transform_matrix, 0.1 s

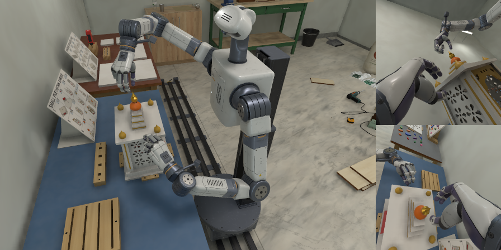R 503 -23 407, 0 0 -100, 50 87 0, 39, tips 15 20 124, 24 74 125, 6 74 125, -10 40 67, -22 39 59. L 464 147 232, 49 -83 -26, -13 22 -97, 38, tips 15 -20 124, 24 -73 125, 6 -73 125, -10 -40 66, -21 -39 60. Base. Camera 477 873 895, -18 -76 -63, -97 24 -1
right matrix: -0.868 0.497 -0.001 0.503 0.497 0.868 0.002 -0.023 0.002 0.001 -1.000 0.407; gripper: 0.039; thumb: 0.015 0.020 0.124; index: 0.024 0.074 0.125; middle: 0.006 0.074 0.125; ring: -0.010 0.040 0.067; little: -0.022 0.039 0.059
left matrix: -0.862 -0.125 0.491 0.464 -0.506 0.222 -0.833 0.147 -0.005 -0.967 -0.255 0.232; gripper: 0.038; thumb: 0.015 -0.020 0.124; index: 0.024 -0.073 0.125; middle: 0.006 -0.073 0.125; ring: -0.010 -0.040 0.066; little: -0.021 -0.039 0.060
base: 0.000 0.000 0.000

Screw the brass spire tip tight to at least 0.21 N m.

right matrix: -0.867 0.497 -0.001 0.503 0.497 0.867 0.002 -0.023 0.002 0.001 -1.000 0.407; little: -0.021 0.039 0.059
left matrix: -0.862 -0.126 0.490 0.473 -0.506 0.223 -0.833 0.133 -0.004 -0.967 -0.256 0.233; gripper: 0.028; thumb: 0.015 -0.026 0.124; index: 0.024 -0.071 0.125; middle: 0.006 -0.071 0.125
